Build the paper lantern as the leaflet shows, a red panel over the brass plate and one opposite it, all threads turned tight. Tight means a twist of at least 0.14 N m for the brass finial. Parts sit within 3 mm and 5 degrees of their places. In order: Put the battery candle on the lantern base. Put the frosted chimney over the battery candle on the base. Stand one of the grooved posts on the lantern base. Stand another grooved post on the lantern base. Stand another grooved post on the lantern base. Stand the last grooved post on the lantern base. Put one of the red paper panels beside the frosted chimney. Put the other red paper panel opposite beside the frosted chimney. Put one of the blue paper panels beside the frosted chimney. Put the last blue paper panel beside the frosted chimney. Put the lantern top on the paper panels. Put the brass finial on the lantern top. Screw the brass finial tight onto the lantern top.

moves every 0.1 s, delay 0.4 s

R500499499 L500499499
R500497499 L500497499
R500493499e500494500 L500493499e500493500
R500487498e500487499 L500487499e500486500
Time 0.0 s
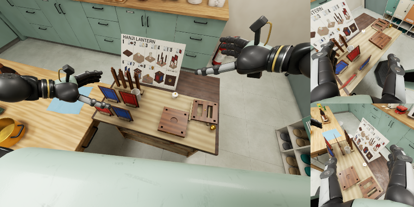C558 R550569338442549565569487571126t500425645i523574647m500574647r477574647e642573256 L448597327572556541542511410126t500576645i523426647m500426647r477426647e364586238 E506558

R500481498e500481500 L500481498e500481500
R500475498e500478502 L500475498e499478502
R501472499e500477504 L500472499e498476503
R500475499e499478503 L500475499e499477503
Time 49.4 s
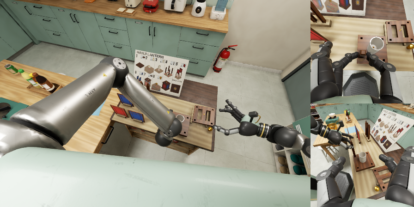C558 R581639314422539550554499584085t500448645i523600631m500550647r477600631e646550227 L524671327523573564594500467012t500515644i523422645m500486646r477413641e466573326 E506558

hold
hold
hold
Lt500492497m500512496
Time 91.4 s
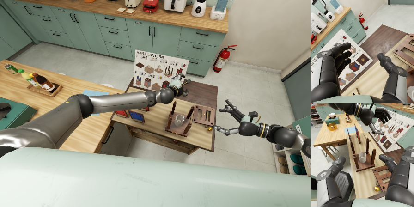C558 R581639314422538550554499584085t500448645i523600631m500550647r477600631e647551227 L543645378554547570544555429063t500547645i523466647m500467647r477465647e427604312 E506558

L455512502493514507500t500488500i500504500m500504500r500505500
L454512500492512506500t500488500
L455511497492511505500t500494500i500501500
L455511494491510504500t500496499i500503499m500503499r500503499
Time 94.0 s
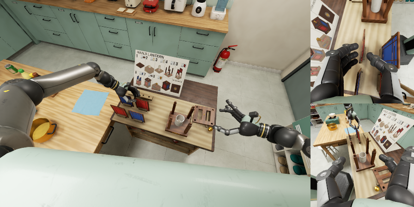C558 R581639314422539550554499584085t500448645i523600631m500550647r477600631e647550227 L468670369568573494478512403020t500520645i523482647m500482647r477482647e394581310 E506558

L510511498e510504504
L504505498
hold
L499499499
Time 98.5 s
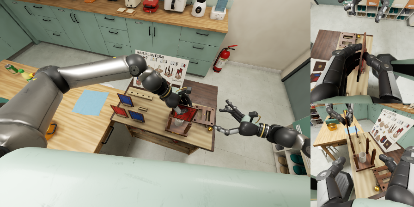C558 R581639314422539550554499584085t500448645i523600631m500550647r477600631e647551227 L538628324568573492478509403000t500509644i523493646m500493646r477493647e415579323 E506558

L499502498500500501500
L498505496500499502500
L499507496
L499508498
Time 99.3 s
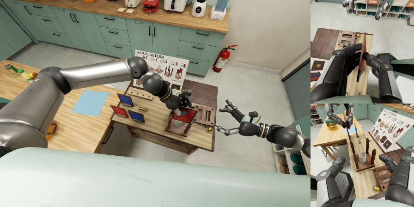C558 R581639314422538550554499584085t500448645i523600631m500550647r477600631e647550227 L538631324567574493479509403000t500509644i523493646m500493646r477493647e416580323 E506558

hold
L499500499
L498501499
L498502499
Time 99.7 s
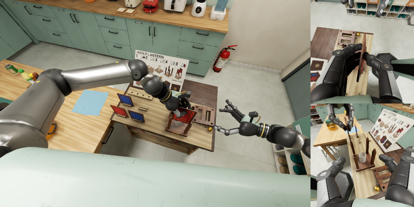C558 R581639314422538550554499584085t500448645i523600631m500550647r477600631e647551227 L538633324567574493479509403000t500509644i523493646m500493646r477493647e416582322 E506558

L498502499
L499502499
L499502499i500511495m500510496r500511494
L499502499
L499502499
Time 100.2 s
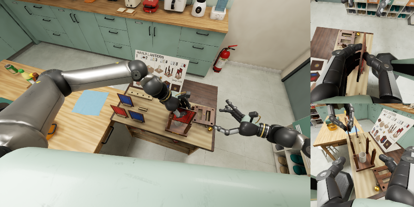C558 R581639314422538550554499584085t500448645i523600631m500550647r477600631e647551227 L538634324567574493479509403000t500509644i523493646m500493646r477493647e415582322 E506558

L499499499
hold
L499499499
hold
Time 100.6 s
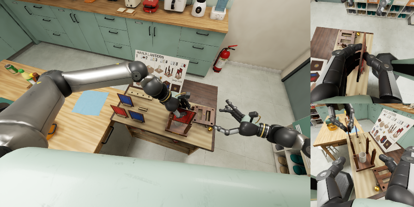C558 R581639314422538550554499584085t500448645i523600631m500550647r477600631e647551227 L538634324567574493479509403000t500509644i523493646m500493646r477493646e415583322 E506558

hold
hold
L499497499
L499495499
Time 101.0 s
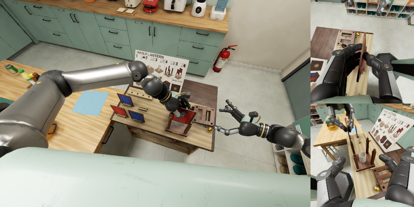C558 R581639314422538550554499584085t500448645i523600631m500550647r477600631e647551227 L538634324567574493479509403000t500509644i523493646m500493646r477493646e415583322 E506558

hold
hold
hold
hold
L498500498501500500500
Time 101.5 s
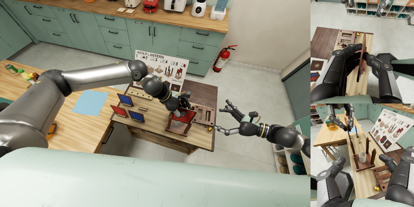C558 R581639314422538550554499584085t500448645i523600631m500550647r477600631e647551227 L538633324567574493479509403000t500509644i523493646m500493646r477493646e415582322 E506558

L497501498
L498502499
L499503499
L499504499
L499504499
L499499499
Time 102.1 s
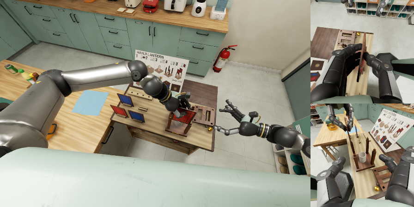C558 R581639314422538550554499584085t500448645i523600631m500550647r477600631e647551227 L537634324567574493479510403000t500509644i523493646m500493646r477493646e415582322 E506558

hold
Li500512494r500510496
hold
hold
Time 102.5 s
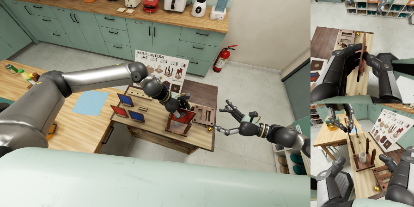C558 R581639314422538550554499584085t500448645i523600631m500550647r477600631e647551227 L538635324567574493479510403000t500509644i523493647m500493646r477494646e415583321 E506558

hold
hold
L498497499
L498495499
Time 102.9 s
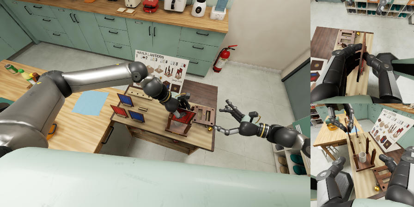C558 R581639314422538550554499584085t500448645i523600631m500550647r477600631e647551227 L538635324567574493479510403000t500509644i523493646m500493646r477493646e415583321 E506558

L499494499
L499494499
hold
L499498499
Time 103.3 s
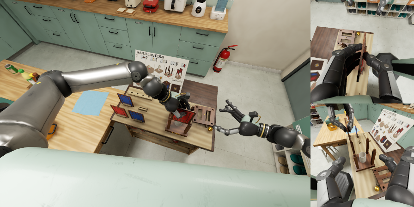C558 R581639314422538550554499584085t500448645i523600631m500550647r477600631e647551227 L537634324567574493479510403000t500509644i523493646m500493646r477493646e415583321 E506558

hold
hold
L499500499500499501500
L500501499
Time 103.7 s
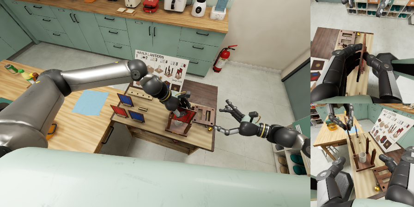C558 R581639314422538550554499584085t500448645i523600631m500550647r477600631e647551227 L538632324567574493479510403000t500509644i523493646m500493646r477493646e415582322 E506558

hold
hold
hold
L498500500500499500500
L499501501
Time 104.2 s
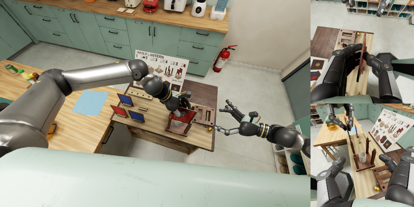C558 R581639314422538550554499584085t500448645i523600631m500550647r477600631e647551227 L538633324566575494480510403000t500509644i523493646m500493646r477493646e416582322 E506558

L499501500
hold
hold
hold
L498500499501500501500
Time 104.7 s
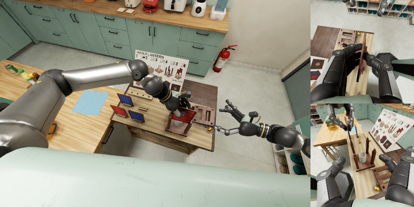C558 R581639314422538550554499584085t500448645i523600631m500550647r477600631e647551227 L538633324566575494481509402000t500509644i523493646m500493646r477493646e416582322 E506558

L498501498
L499501498500500501500
L499501499
L499501499
L499502499
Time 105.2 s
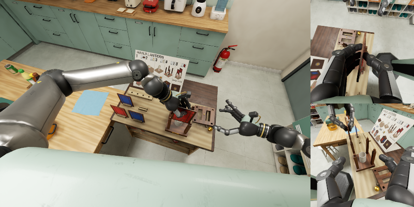C558 R581639314422538550554499584085t500448645i523600631m500550647r477600631e647551227 L538634324565575495481510402000t500509644i523493646m500493646r477493646e416582322 E506558

L499503499
L499503499
L499504499
L499504499
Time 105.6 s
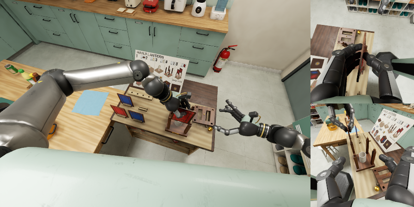C558 R581639314422538550554499584085t500448645i523600631m500550647r477600631e647551227 L538635324565576495481509402000t500509644i523493646m500493646r477493646e417582322 E506558

L498503499
hold
hold
hold
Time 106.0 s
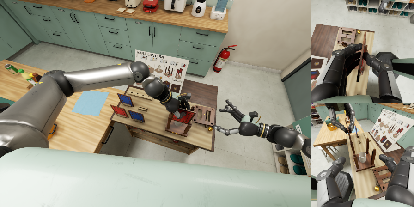C558 R581639314422538550554499584085t500448645i523600631m500550647r477600631e647551227 L538636324565576495481509402000t500509644i523493646m500493646r477493646e417583322 E506558

L499503499501500500500
L500508500501500501500
L500511500
L499513500
L498516498
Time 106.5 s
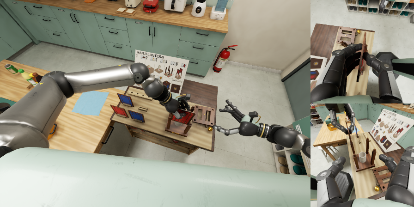C558 R581639314422538550554499584085t500448645i523600631m500550647r477600631e647551227 L538637324565576495481509402000t500509644i523493646m500493646r477493646e417584321 E506558

L497518495
L497522496
L498525498e501510495
L499526499e502509496
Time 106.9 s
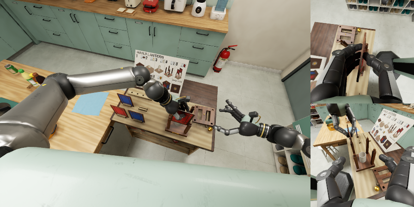C558 R581639314422538550554499584085t500448645i523600631m500550647r477600631e647551227 L538642325564577495480510402000t500509644i523493646m500493646r477493646e417586321 E506558

L500521500
L499512500
hold
hold
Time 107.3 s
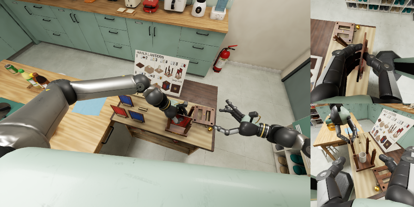C558 R581639314422538550554499584085t500448645i523600631m500550647r477600631e647551227 L537652324564577495480510402000t500509644i523494646m500493646r477493647e417591318 E506558

hold
L499494499
L499488499
L499483499
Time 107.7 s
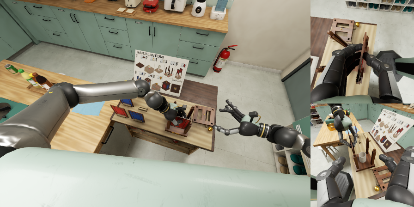C558 R581639314422538550554499584085t500448645i523600631m500550647r477600631e647550227 L538658324564577495480510402000t500509644i523494646m500493646r477493647e417593317 E506558

L499482499
L499482499
L499482499
L499481499t500482491i500510496m500511495r500512495
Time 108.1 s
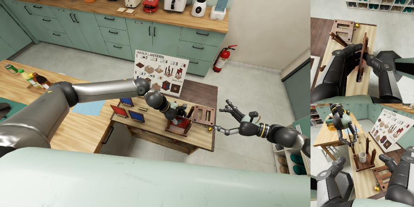C558 R581639314422538550554499584085t500448645i523600631m500550647r477600631e647550227 L538655324564577495481510402000t500509644i523494646m500493646r477493647e417592317 E506558

L499481499
L499482500
L499482499e501488506
L499481499
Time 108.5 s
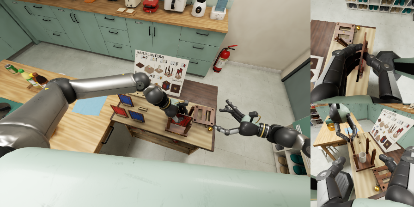C558 R581639314422538550554499584085t500448645i523600631m500550647r477600631e647550227 L538647324564577495481510402000t500509644i523494646m500493646r477493647e417589319 E506558

L499482499
L499483499
L499487499
L499492499
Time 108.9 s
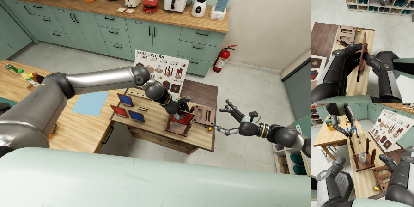C558 R581639314422538550554499584085t500448645i523600631m500550647r477600631e647550227 L538640324564577495481510402000t500509644i523493646m500493646r477493646e417585321 E506558

hold
hold
L499499499
hold
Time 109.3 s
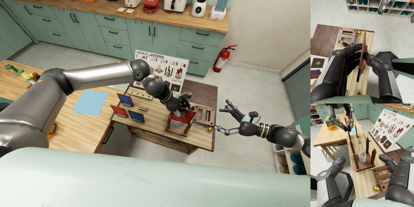C558 R581639314422538550554499584085t500448645i523600631m500550647r477600631e647550227 L538633324564577495481510402000t500509644i523493646m500493646r477493646e417581323 E506558

L499499498500501499500
hold
L498499498
hold
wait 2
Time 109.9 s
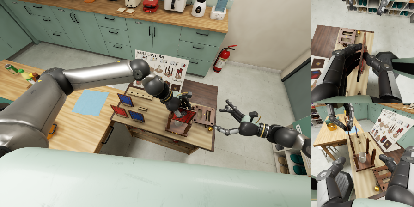C558 R581639314422538550554499584085t500448645i523600631m500550647r477600631e647550227 L538633324564576495480510403000t500509644i523493646m500493646r477493646e417581323 E506558

L499499498500500499500
L498499498499500498500
hold
L498499499500500499500
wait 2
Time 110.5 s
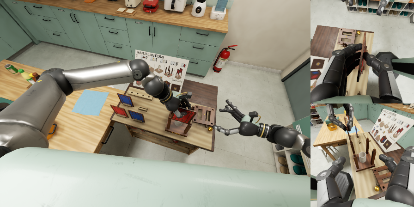C558 R581639314422538550554499584085t500448645i523600631m500550647r477600631e647550227 L538633323565576494480510403000t500509644i523493646m500493646r477493646e417582322 E506558

L499500499
L499502500
L499502500501500500500
L499502499
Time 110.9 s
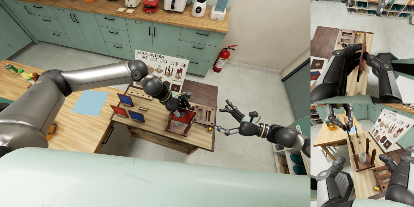C558 R581639314422538550554499584085t500448645i523600631m500550647r477600631e647550227 L537633323566575494480510403000t500509644i523493646m500493646r477493646e416582322 E506558

L499502498
L499503499
L499503499i500511495
L498504499
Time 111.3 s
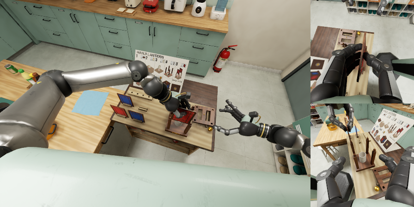C558 R581639314422538550554499584085t500448645i523600631m500550647r477600631e647550227 L538634324566575495480511403000t500509644i523493646m500493646r477493646e416583322 E506558

L499499499
hold
hold
hold
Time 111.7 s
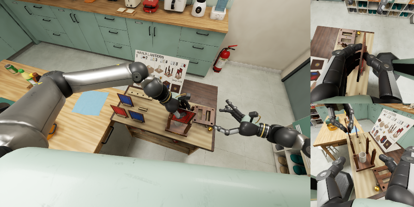C558 R581639314422538550554499584085t500448645i523600631m500550647r477600631e647550227 L538635324566575495480511403000t500509644i523493647m500493646r477493646e416583321 E506558

L498499499
hold
hold
L499497499
L499493499
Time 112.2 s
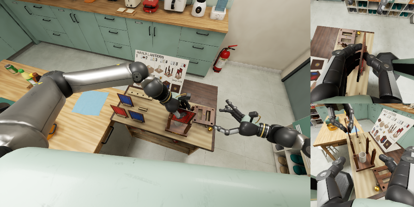C558 R581639314422538550554499584085t500448645i523600631m500550647r477600631e647551227 L538635324566575495480511403000t500509644i523493647m500493646r477493646e416583321 E506558

L499493499
hold
hold
L499499500
L499499501499500501500
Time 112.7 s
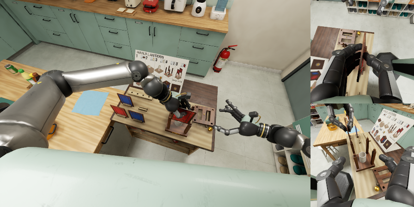C558 R581639314422538550554499584085t500448645i523600631m500550647r477600631e647550227 L538633324566575495480511403000t500509644i523493647m500493646r477493647e416583322 E506558

L499499501
hold
hold
hold
L499500500501500501500
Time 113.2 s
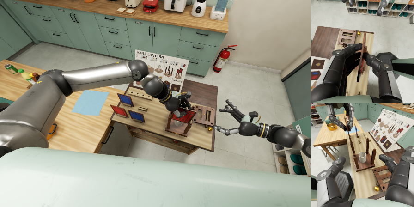C558 R581639314422538550554499584085t500448645i523600631m500550647r477600631e647550227 L538633324565575494480510403000t500509644i523493647m500493646r477493647e416582322 E506558

L499501500
hold
hold
hold
L498500499501500501500
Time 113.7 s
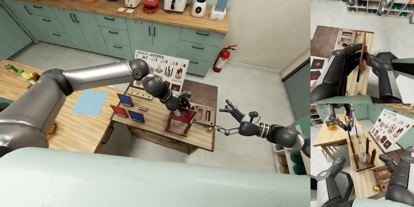C558 R581639314422538550554499584085t500448645i523600631m500550647r477600631e647550227 L538633324565576494480510403000t500509644i523493647m500493646r477493647e417582322 E506558

hold
L499501499501501501500
L499502500
L498502500500500501500
L498502499
